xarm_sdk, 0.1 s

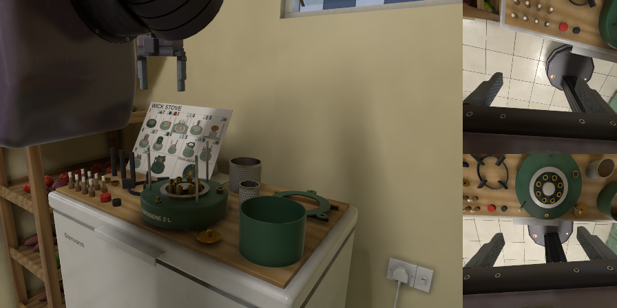R 435 85 369, 0 0 -100, 0 -100 0, 110. L 329 397 345, 2 -3 -100, 1 -100 3, 110. Base. Camera -220 -451 407, 86 44 -25, 46 -89 2
right.set_servo_cartesian([434.9, 85.3, 369.3, 179.9, 0.1, 0.0])
right.set_gripper_position(850)
left.set_servo_cartesian([328.9, 397.0, 345.3, 178.3, -0.9, 0.5])
left.set_gripper_position(850)
base.move(0.0, 0.0, 0.0)

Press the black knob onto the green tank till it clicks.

right.set_servo_cartesian([434.9, 85.3, 369.2, 179.9, 0.0, 0.0])
left.set_servo_cartesian([328.0, 401.5, 341.8, 176.0, -2.1, 0.5])
base.move(-0.1, 0.1, 0.0)
